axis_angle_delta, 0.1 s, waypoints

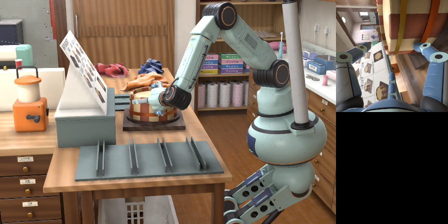R 478 78 131, 45 -85 -27, 34 45 -83, 104, tips 0 -60 146, 52 30 146, -52 30 146. Base. Camera 430 1839 633, -2 -95 -30, -100 2 0

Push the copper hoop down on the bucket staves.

position: 0.1 -0.1 -0.5; rotation: -0.69 -0.34 0.64 0.1; gripper: 10.3; thumb: 0.0 0.0 0.0; index: 0.1 0.0 0.1; middle: 0.0 0.0 0.0
base: 0.0 -0.1 0.0
